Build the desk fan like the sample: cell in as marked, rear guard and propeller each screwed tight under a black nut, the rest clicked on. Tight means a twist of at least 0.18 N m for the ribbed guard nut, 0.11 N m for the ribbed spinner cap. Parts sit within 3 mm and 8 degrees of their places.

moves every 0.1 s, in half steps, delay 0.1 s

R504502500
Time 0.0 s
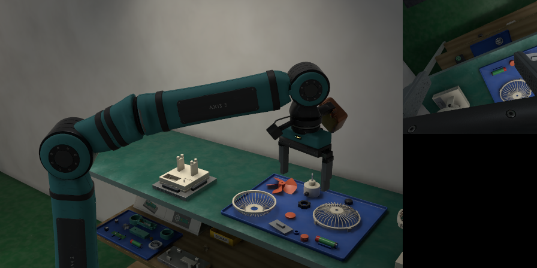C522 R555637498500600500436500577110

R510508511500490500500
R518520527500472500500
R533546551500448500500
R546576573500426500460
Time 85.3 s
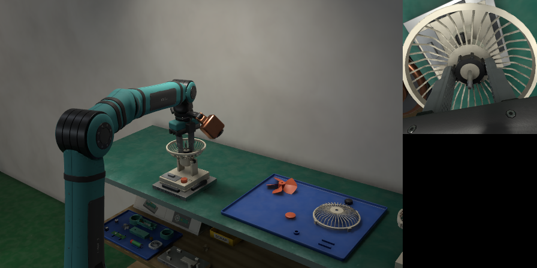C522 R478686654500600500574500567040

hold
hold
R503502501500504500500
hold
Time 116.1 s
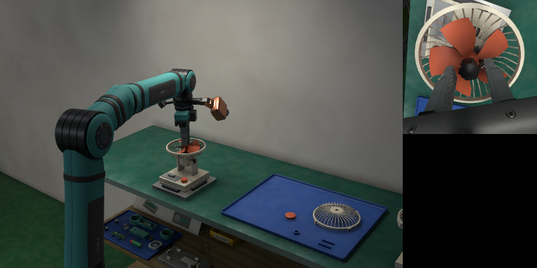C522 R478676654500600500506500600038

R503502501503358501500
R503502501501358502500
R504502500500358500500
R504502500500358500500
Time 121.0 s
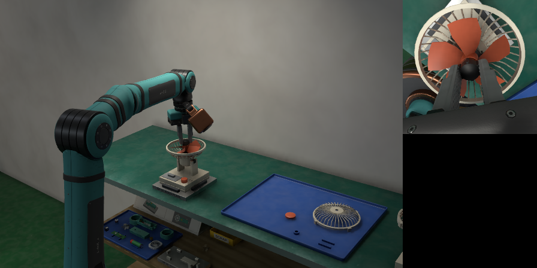C522 R478677654500600500597500523025

R503504501500554500500
R503502501500528500500
hold
hold
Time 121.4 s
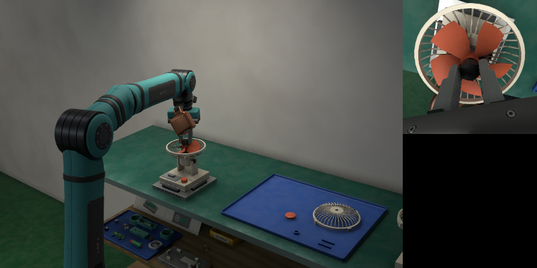C522 R478677654500600500598500482025

hold
R503504501500498500513
hold
hold
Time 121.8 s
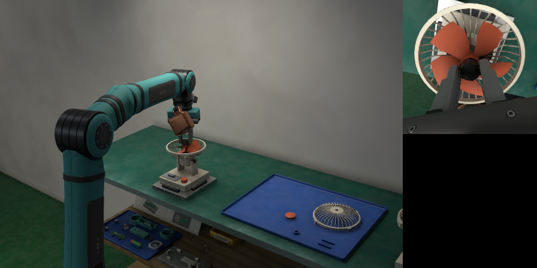C522 R478677654500600500598500480037

R504500498500472500500
R504498498500428500500
R504498498500388500500
R503500501500366500500
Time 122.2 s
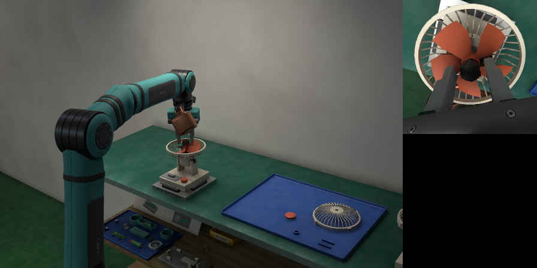C522 R478677654500600500600500494038

R503502501500360500500
R503502501500358500500
R502502499500358500500
R504502498500358500500
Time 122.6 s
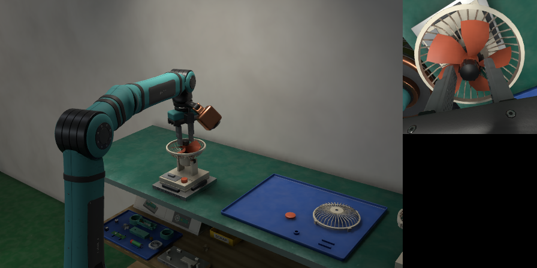C522 R478677654500600500575500566038

R504502498500360500500
R504502498501360502500
R503502501501358502500
R503502501501358502500
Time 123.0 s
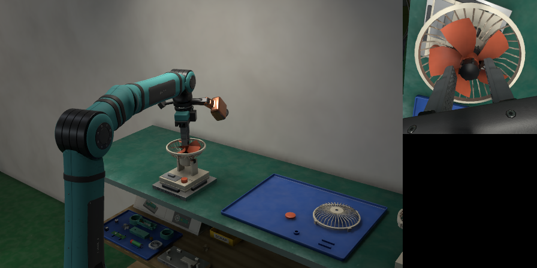C522 R478677654500600499504501600038

R503502501502358499500
R502502499502358499500
R504500498501358502500
R504500498501358502500
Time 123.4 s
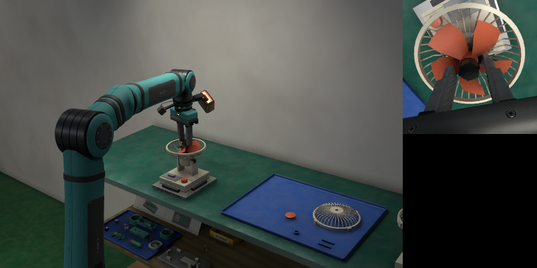C522 R478677654500600500430500572038

R504502500501358502500
R503502501500358500500
R502502499500360500500
R502502499500360500500
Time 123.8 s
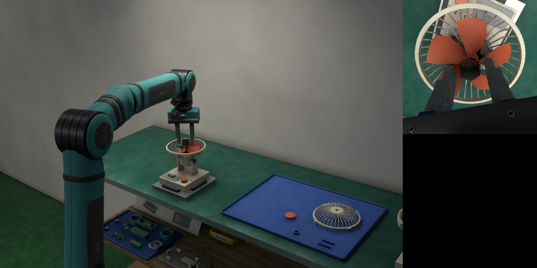C522 R478677654500600500400500498038

R504502498499358503500
R504502500499358503500
R504502500498358501500
R503502501500358500500
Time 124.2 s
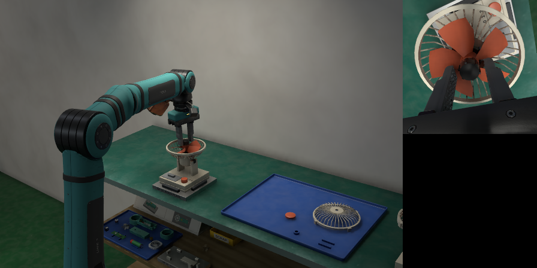C522 R478677654500600500425500434038

R503500501500358500500
R503500501498374501500
R503502501498404501500
R502502499498438501500
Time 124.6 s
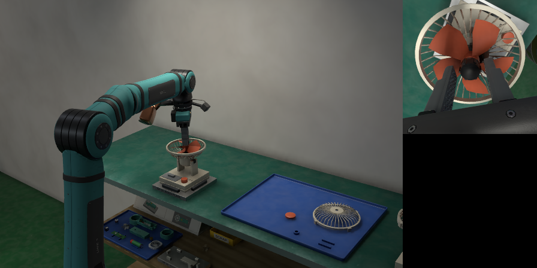C522 R478677654500600500505500400038

R502502499500468500500
R504502498500486500475
hold
hold
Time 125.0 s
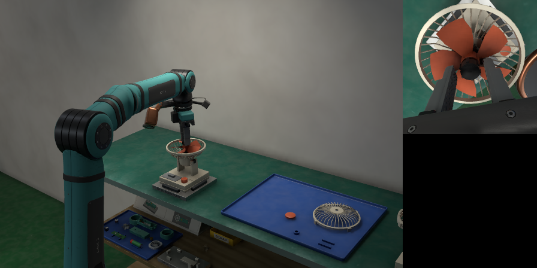C522 R478677654500600500533500405027

hold
R503502501500522500500
R503504501500564500500
R503504501500606500500
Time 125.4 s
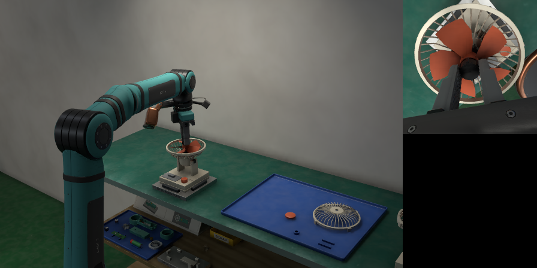C522 R478677654500600500531500405025

R503504501500630500500
R503504501500638500500
R503504501500640500500
R503504501500642500500
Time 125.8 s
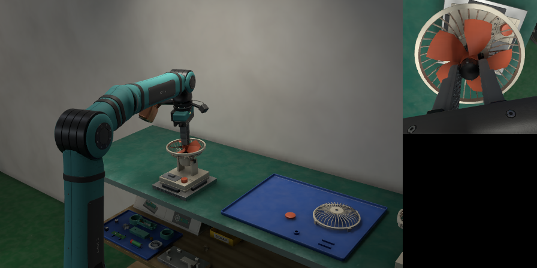C522 R478677654500600500467500406025

R503504501500642500500
R503504501500642500500
R503504501500642500500
R502504499500642500500
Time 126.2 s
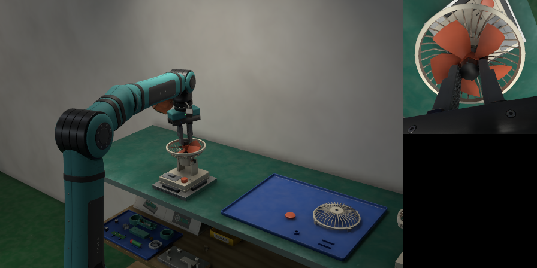C522 R478677654500600500409500459025

R502504499500642500500
R502504499500642500500
R503504501500640500500
R503504501500640500500
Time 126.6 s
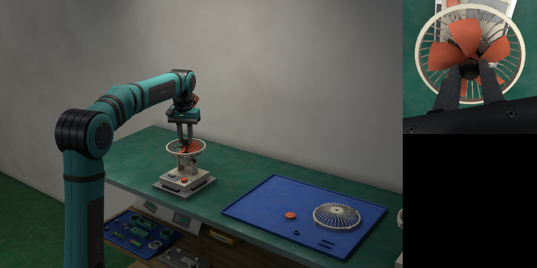C522 R478677654500600500404500529025

R503504501500642500500
R503504501500642500500
R503504501500642500500
R503504501500642500500
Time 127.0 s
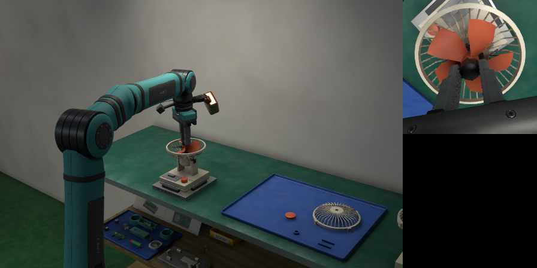C522 R478677654500600500464500593025

R503504501500642500500
R503504501500642500500
R503504501500642500500
R503504501500642500500
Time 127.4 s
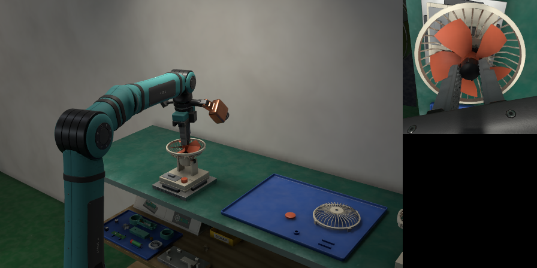C522 R478677654500600500543500590025

R503504501500642500500
R503504501500642500500
R503504501500632500500
R503504501500604500500
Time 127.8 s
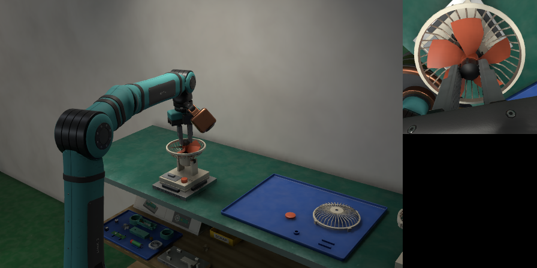C522 R478677654500600500595500531025

R503504501500570500500
R503504501500536500500
hold
hold
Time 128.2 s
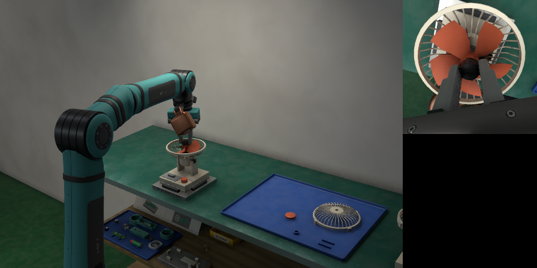C522 R478677654500600500598500483025

hold
hold
R503504501500500500513
hold
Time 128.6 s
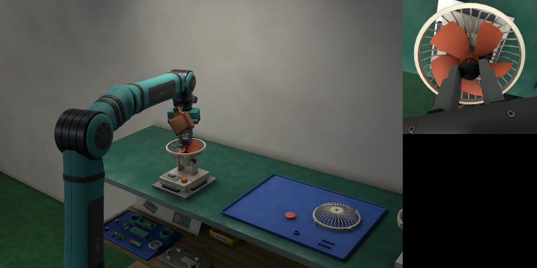C522 R478677654500600500598500481025

hold
hold
R504500498500486500500
R504500498500446500500
R504500500500402500500
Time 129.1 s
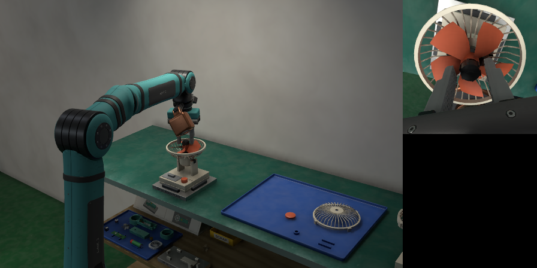C522 R478677654500600500598500482038

R503500501500374500500
R503500501500362500500
R502502499500358500500
R502502499500358500500
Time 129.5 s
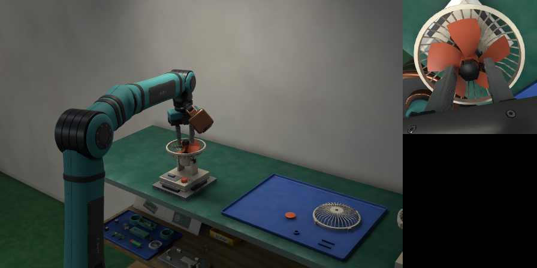C522 R478677654500600500591500542038

R502502499500358500500
R503502501500358500500
R504502500500358500500
R504502500500358500500
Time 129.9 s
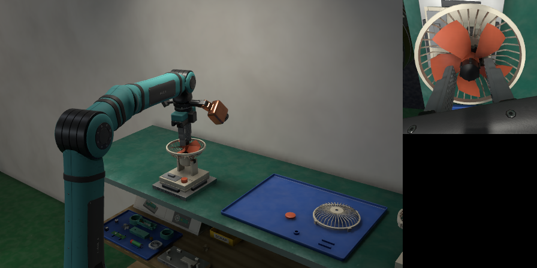C522 R478677654500600500541500591038

R504502498501358502500
R502500499501358502500
R502500499501358502500
R502502499503358501500
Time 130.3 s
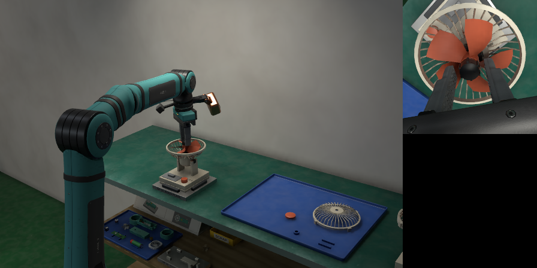C522 R478677654500600499453501588038

R503502501501358502500
R504502500501358502500
R504502500500358500500
R504502498500358500500
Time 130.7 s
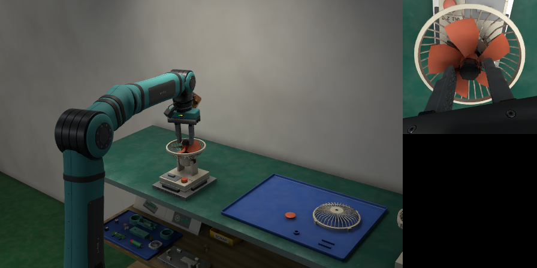C522 R478677654500600500403500526038

R502502499501358502500
R503500501501368502500
R503502501501396502500
R504502500500430500500
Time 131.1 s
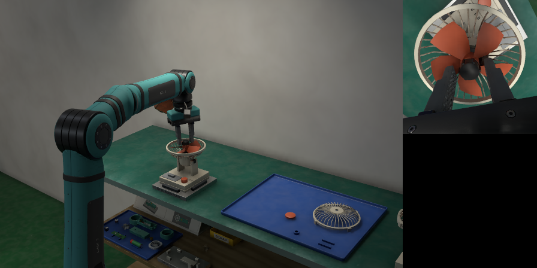C522 R478677654500600500410500457038

R504502498498464501500
R502502499498484501475
hold
R503502501500500500500
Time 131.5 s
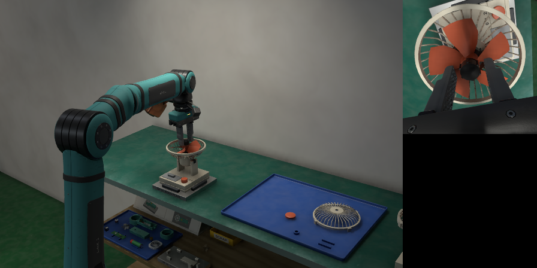C522 R478677654500600500434500425038

hold
R503502501500514500500
R503502501500552500500
R503504501500594500500
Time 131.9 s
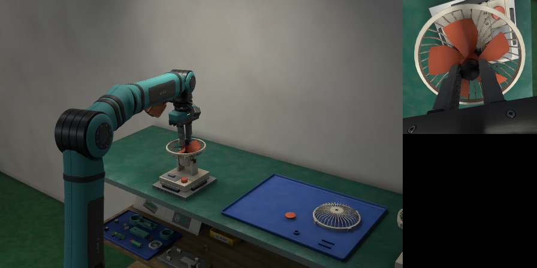C522 R478677654500600500433500425025

R503504501500622500500
R503504501500632500500
R503504501500636500500
R503504501500636500500
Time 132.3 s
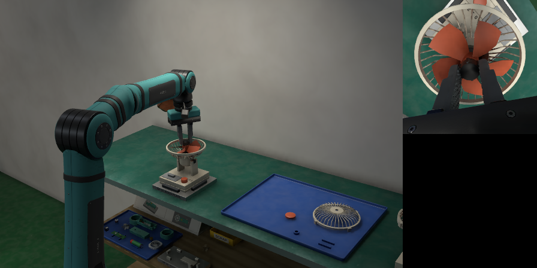C522 R478677654500600500403500476025

R503504501500638500500
R503504501500636500500
R503504501500638500500
R503504501500636500500
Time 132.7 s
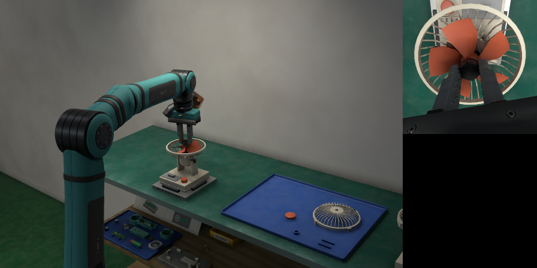C522 R478677654500600500414500551025

R503504501500638500500
R503504501500636500500
R503504501500636500500
R503504501500636500500
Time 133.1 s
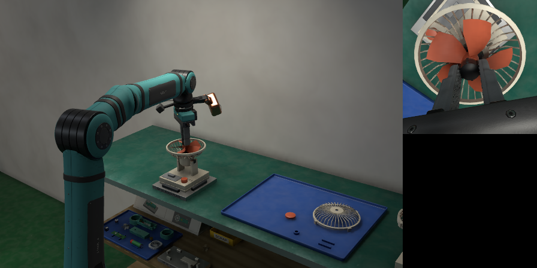C522 R478677654500600500475500597025

R503504501500638500500
R503504501500634500500
R503504501500626500500
R503504501500610500500
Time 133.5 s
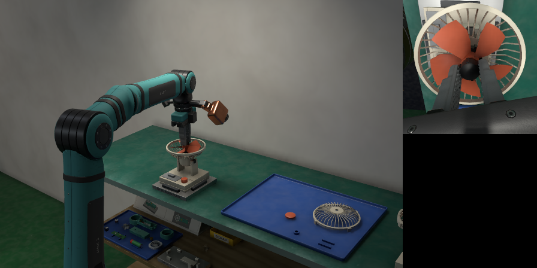C522 R478677654500600500551500586025

R503504501500588500500
R503504501500568500500
R503504501500548500500
R503504501500534500500
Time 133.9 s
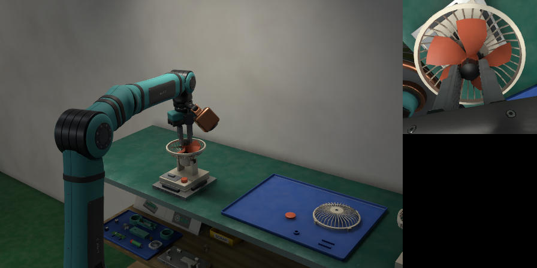C522 R478677654500600500588500547025

hold
hold
hold
hold
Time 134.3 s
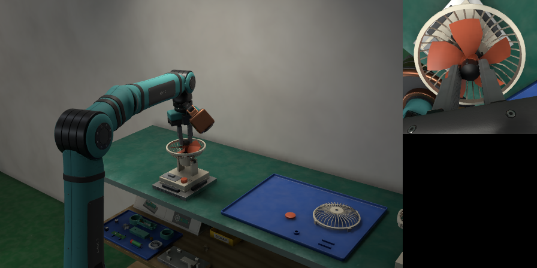C522 R478677654500600500593500536025

R503504501500506500512
hold
hold
hold
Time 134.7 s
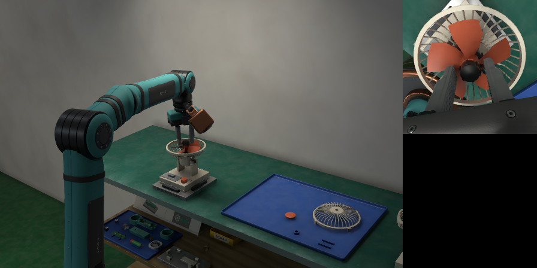C522 R478678654501600500594500534037

hold
hold
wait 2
R509476495
R519454488
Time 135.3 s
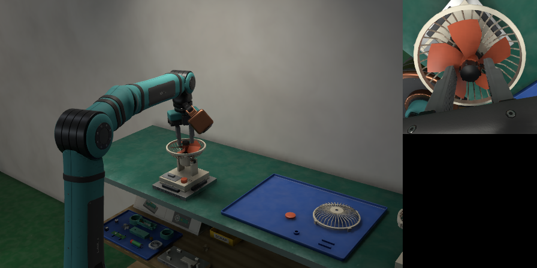C522 R478678654501600500594500533037

R549444464
R581456439
R609480418
R619502408500498500513
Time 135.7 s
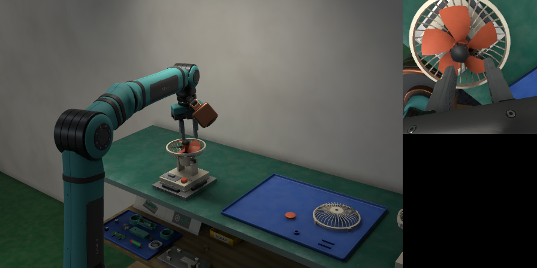C522 R484670649501600500594500533037

R623522406
R623532406
R621542407
R621546407
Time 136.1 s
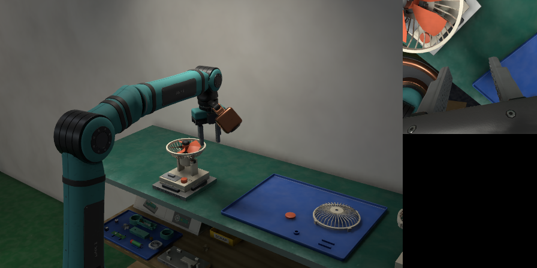C522 R503671634500600500594500534050

R619550408
R620554410
R620558410
R617562409
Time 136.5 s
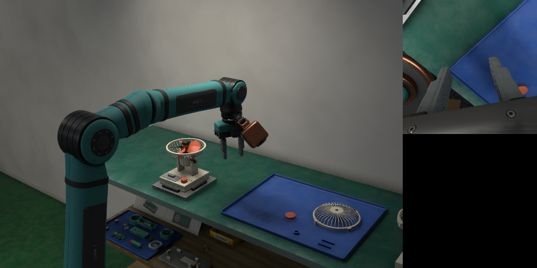C522 R522678619500600501594500534050

R617564409500498500500
R617566412
R615570412
R612572416
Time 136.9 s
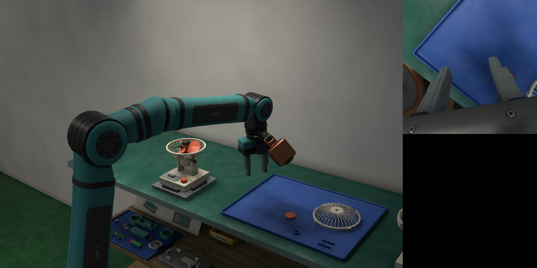C522 R540688604500600501594500535050

R605574420
R597574426
R575566444
R553556462
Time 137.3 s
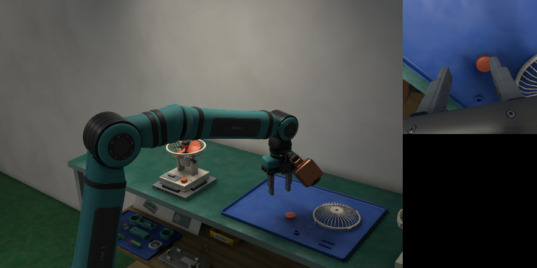C522 R557699591500600501594500535050

R528536479
hold
hold
hold
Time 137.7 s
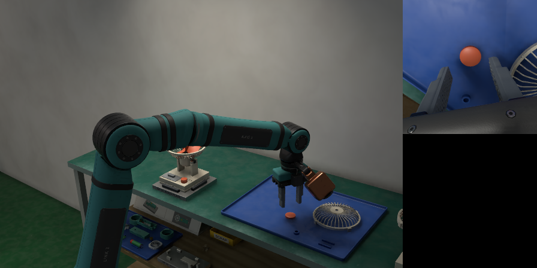C522 R564706586500600501594500535050

hold
R503516501
R503530501
R501542502
R501546502
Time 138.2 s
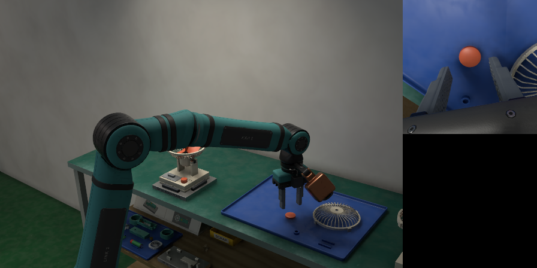C522 R564708586500600501594500535050

R503544501
R503538501
R503528501
R502518499
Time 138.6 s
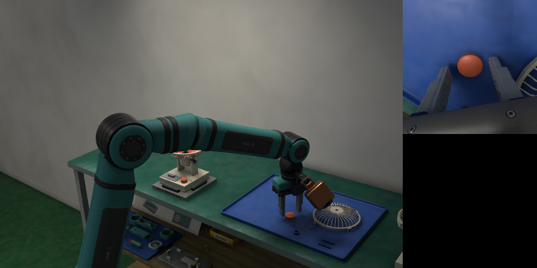C522 R564715586500600501594500535050

R502512499
hold
hold
R502502499500500500460
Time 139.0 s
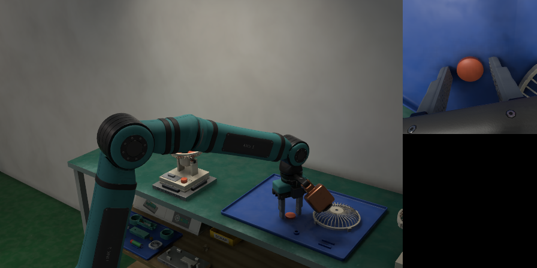C522 R564717586500600501594500535050

R502502499500500500460
R502502499500500500460
R503504501498500501490
R503504501498500501490
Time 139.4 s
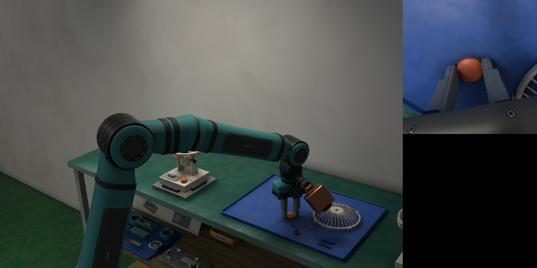C522 R564717586500600501594500535032

R503504501500500500490
hold
hold
hold
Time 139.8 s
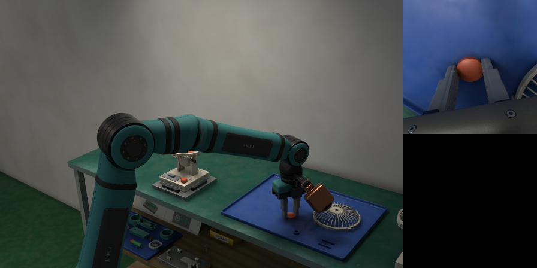C522 R564717586500600500594500535031

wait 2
R511480499
R525458496
R558438491
R590432488
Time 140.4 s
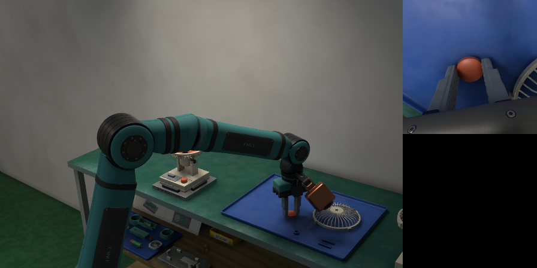C522 R565714586500600500594500535031

R618438485498502501500
R632448482
R634464481500502500500
R625480481
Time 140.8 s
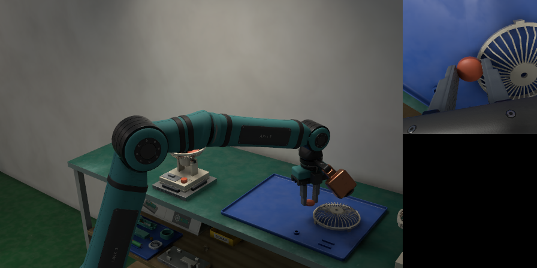C522 R581703583500600500594500534031

R598500486
R567516491
R536518495
R517514498
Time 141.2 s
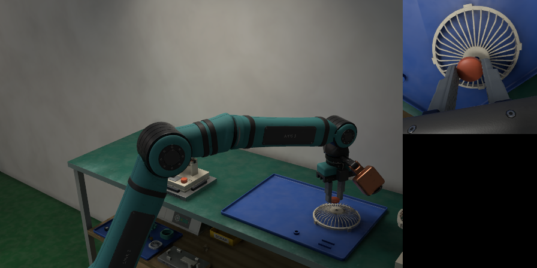C522 R598701581500600500594500534031

hold
hold
R502504499500502500500
hold
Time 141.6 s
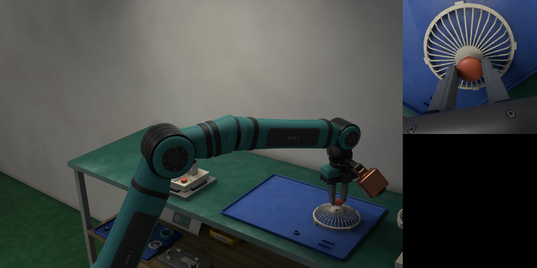C522 R600702580500600500594500534031

hold
hold
R501512502
R500520504
R500526504
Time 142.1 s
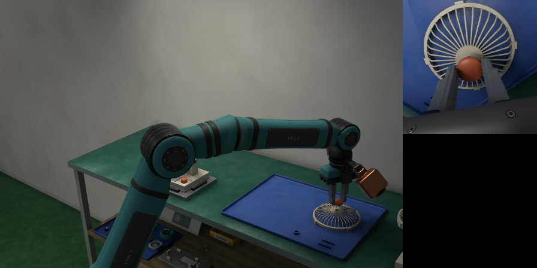C522 R600702580500600500594500533031

R501528502
R502528499
R502528499
R503522501
